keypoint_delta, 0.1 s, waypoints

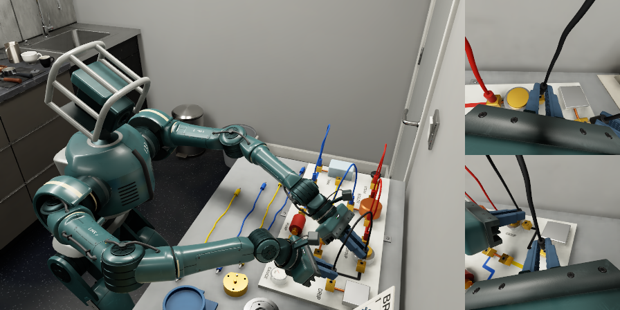R 228 766 653, 81 57 12, 14 1 -99, 12. L 324 767 720, 67 53 -52, -60 -1 -80, 12. Base. Camera 844, -1 54 84, 100 2 0

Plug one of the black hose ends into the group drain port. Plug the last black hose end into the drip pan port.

R499507501502501488498500512 L499507499507502510492502491 B500500500
